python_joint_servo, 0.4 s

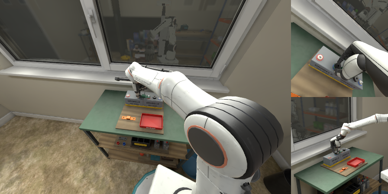R joints -51 16 93 -42 51 36, 515 477 139, -1 0 -100, 96 30 -1, 11, tips 21 43 176, 22 89 178, 9 62 100, -14 57 89, -30 56 81. Torso joints 353. Camera 16 192 644, 66 30 -69, 41 -91 0
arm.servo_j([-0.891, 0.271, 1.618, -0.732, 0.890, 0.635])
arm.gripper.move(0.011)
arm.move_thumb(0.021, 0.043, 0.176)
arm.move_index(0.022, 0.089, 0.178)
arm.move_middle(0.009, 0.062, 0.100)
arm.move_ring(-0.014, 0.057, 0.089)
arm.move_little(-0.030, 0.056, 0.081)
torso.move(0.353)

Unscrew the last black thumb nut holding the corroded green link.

arm.gripper.move(0.019)
arm.move_thumb(0.021, 0.038, 0.177)
arm.move_index(0.022, 0.094, 0.178)
arm.move_middle(0.009, 0.063, 0.108)
arm.move_ring(-0.014, 0.057, 0.096)
arm.move_little(-0.030, 0.056, 0.086)
